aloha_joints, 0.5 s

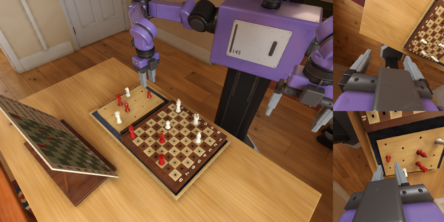R joints 158 91 29 132 -47 -117 5, 368 -338 115, 1 0 -100, 97 -26 0, 35. L joints 165 11 22 100 8 -84 49, 469 161 271, 0 0 -100, 0 -100 0, 94. Torso joints 676. Camera 911 60 640, -60 -34 -72, -50 87 0
[2.883, 0.191, 0.384, 1.741, 0.140, -1.468, 0.855, 1.00, 2.751, 1.592, 0.505, 2.298, -0.825, -2.043, 0.096, 0.37, 0.676]

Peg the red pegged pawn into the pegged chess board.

[2.883, 0.190, 0.385, 1.740, 0.140, -1.468, 0.855, 1.00, 2.713, 1.597, 0.465, 2.301, -0.918, -1.972, 0.055, 0.37, 0.676]
